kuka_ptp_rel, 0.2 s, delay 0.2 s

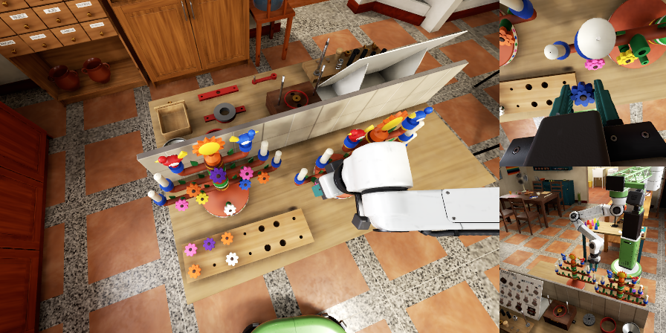R joints 69 79 -134 139 37 -68 71, 662 -25 189, 18 4 -98, 23 -97 0, 34. Torso joints 599. Base. Head -6 65. Camera 502 189 717, 42 -4 -91, -10 -99 0

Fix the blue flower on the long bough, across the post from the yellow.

PTP_REL {A1 6.59, A2 2.58, A3 -0.70, A4 -2.12, A5 -1.58, A6 7.82, A7 -6.48}
GRIP(28.0)
